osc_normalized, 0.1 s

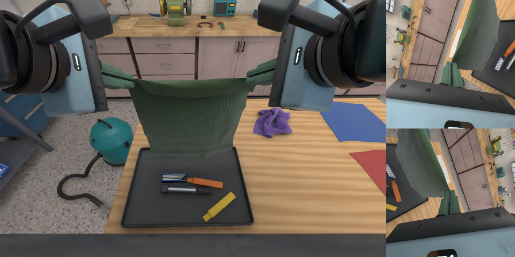R 418 -110 1216, 74 25 -62, 66 -13 74, 2. L 416 127 1209, 74 -27 -62, -66 -12 -74, 3. Base. Head 0 49. Camera 169 2 1358, 66 0 -75, 0 -100 0

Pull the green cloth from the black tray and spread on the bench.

[0.000, 0.000, 0.000, 0.000, 0.000, 0.000, 1.00, 0.000, 0.000, 0.000, 0.000, 0.000, 0.000, 0.90, -0.010, -0.048, 0.000, 0.000, 0.000]
